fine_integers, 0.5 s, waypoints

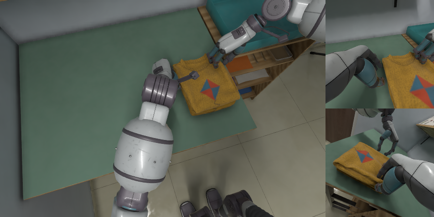R 617 -158 70, -1 9 -100, 7 99 9, 23, tips 22 37 154, 30 80 155, 6 80 155. L 598 57 75, 1 -43 -90, -100 -9 3, 38, tips 22 -29 153, 30 -87 155, 6 -87 155. Base. Camera 259 241 721, 35 -15 -93, -34 -94 2
61690,-15831,7026,-1021,-31282,-1380,2256,2171,3667,15353,2977,7953,15491,611,7975,15497,59824,5656,7531,20677,-18745,4372,3798,2157,-2863,15348,2995,-8705,15458,577,-8696,15479,0,0,0

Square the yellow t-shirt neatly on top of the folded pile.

61699,-15813,7048,-1026,-31295,-1376,697,2183,4520,15358,2977,7002,15507,612,7115,15511,59823,5662,7528,20675,-18744,4373,3810,2161,-2819,15369,2998,-8699,15461,578,-8689,15483,10,-14,-1
